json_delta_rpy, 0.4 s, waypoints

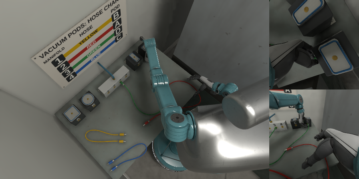R 322 14 131, -6 63 -77, 100 8 -1, 96, tips 15 -12 123, 21 106 124, 4 106 125. L 629 220 51, 53 -49 -70, 60 -37 71, 7, tips 11 -37 124, 25 -58 126, 5 -59 125. Base. Camera -51 426 1181, 35 -4 -94, -10 -100 1

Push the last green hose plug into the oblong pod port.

{"right": {"position": {"x": 1.1, "y": 0.5, "z": -0.4}, "rotation": {"roll": 0.2, "pitch": 0.2, "yaw": -0.3}}, "left": {"position": {"x": 10.7, "y": 5.4, "z": 4.8}, "rotation": {"roll": 0.4, "pitch": -1.0, "yaw": 0.1}, "grip": 0.00, "thumb": {"thumb_x": 8.1, "thumb_y": -31.4, "thumb_z": -14.9}, "index": {"index_x": -4.1, "index_y": 18.4, "index_z": -8.0}, "middle": {"middle_x": -0.3, "middle_y": 16.7, "middle_z": -8.3}}, "base": {"forward": 0.2, "left": -0.1, "turn_left": 0.0}}
